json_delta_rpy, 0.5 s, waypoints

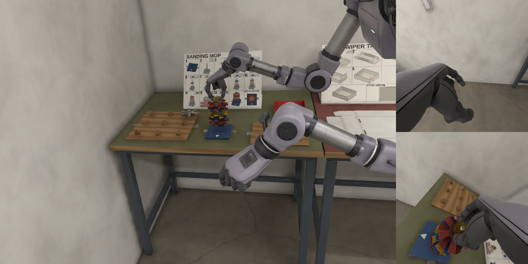R 580 -300 952, 0 1 -100, 98 -20 -1, 26, tips 15 26 124, 22 66 125, 5 68 125, -12 42 57, -27 39 53. L 421 295 960, 14 -33 -93, -85 -52 6, 36, tips 15 -11 124, 24 -82 126, 5 -43 74, -11 -40 66, -27 -38 59. Base. Camera 321 984 1494, 24 -85 -47, -97 -22 -10

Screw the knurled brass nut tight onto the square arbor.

{"right": {"position": {"x": 2.0, "y": -1.0, "z": 0.1}, "rotation": {"roll": -0.6, "pitch": -0.2, "yaw": -63.3}, "grip": 0.11, "thumb": {"thumb_x": 1.8, "thumb_y": 19.1, "thumb_z": -5.0}, "index": {"index_x": -1.0, "index_y": -9.9, "index_z": -2.9}, "middle": {"middle_x": 0.0, "middle_y": -10.1, "middle_z": -3.2}, "ring": {"ring_x": 0.1, "ring_y": 0.1, "ring_z": -0.2}, "little": {"little_x": 0.0, "little_y": 0.9, "little_z": -1.8}}, "left": {"position": {"x": 0.2, "y": -0.4, "z": 0.0}, "rotation": {"roll": -0.1, "pitch": 0.0, "yaw": 0.0}, "thumb": {"thumb_x": -0.3, "thumb_y": 0.5, "thumb_z": 0.0}, "index": {"index_x": -0.2, "index_y": -0.5, "index_z": 0.0}, "middle": {"middle_x": 0.0, "middle_y": -0.6, "middle_z": -0.6}, "ring": {"ring_x": 0.0, "ring_y": 0.0, "ring_z": 0.1}, "little": {"little_x": -0.3, "little_y": 0.1, "little_z": 0.1}}, "base": {"forward": 0.0, "left": -0.1, "turn_left": 0.0}}
